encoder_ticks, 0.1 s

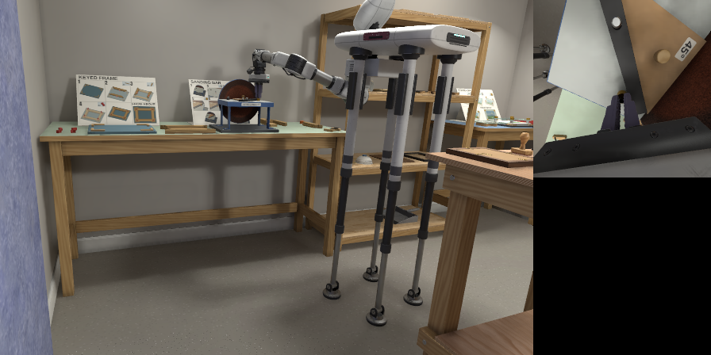R joints -73 112 86 83 69 96 -129, 727 266 1013, 0 0 -100, 89 46 0, 8. Torso joints 568. Base. Camera -1113 1621 1111, 76 -60 -25, -61 -79 5
1217,3317,3022,2993,2831,3145,578,8,568,0,0,2048

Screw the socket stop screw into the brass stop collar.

1219,3293,2996,2995,2856,3168,881,0,568,0,0,2048
